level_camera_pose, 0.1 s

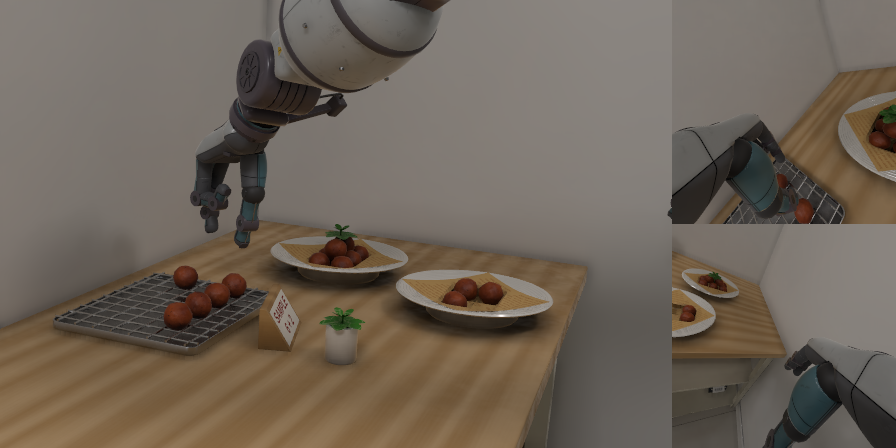R 575 243 1287, 0 100 0, -50 0 86, 119, tips 21 -14 152, 30 130 154, 6 130 155. L -134 280 1213, -3 100 6, 68 7 -73, 30, tips 21 -23 153, 21 -93 155, 9 -54 93. Base. Camera 384, 1 22 98, 100 -6 0
R644561572500600500450500586119t500500500i500500500m500500500 L467570553497600506568507427030t500500500i500500500m500500500 B500500500

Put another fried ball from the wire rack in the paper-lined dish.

L457573552499600502573502432030m499500500
